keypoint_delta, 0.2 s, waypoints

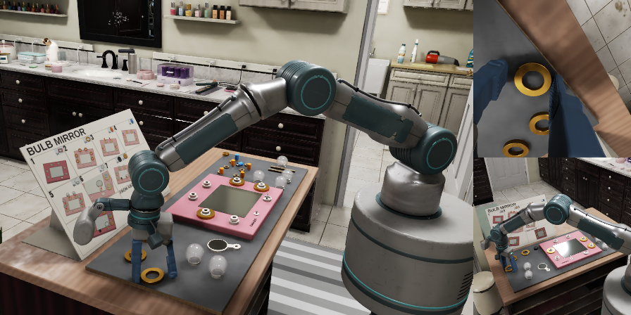R -181 583 738, -9 100 -2, -97 -9 -23, 62. Base. Camera 609, 2 37 93, 100 -6 0

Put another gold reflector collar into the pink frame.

R502502500499500500499500500 B500500500
